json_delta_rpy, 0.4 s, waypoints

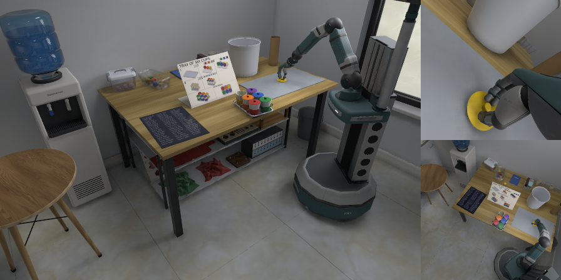R 338 -506 784, 0 0 -100, 46 -89 0, 22, tips 16 29 124, 21 65 125, 4 66 125. Base. Camera 919 1623 1678, 0 -83 -56, -100 3 -4

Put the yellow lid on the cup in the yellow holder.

{"arm": {"position": {"x": 0.2, "y": -0.6, "z": -1.0}, "rotation": {"roll": -0.2, "pitch": 0.0, "yaw": -0.1}, "grip": 0.13, "thumb": {"thumb_x": -1.0, "thumb_y": 5.2, "thumb_z": 0.6}, "index": {"index_x": 0.0, "index_y": -5.2, "index_z": 0.5}, "middle": {"middle_x": 0.0, "middle_y": -5.0, "middle_z": 1.0}}}
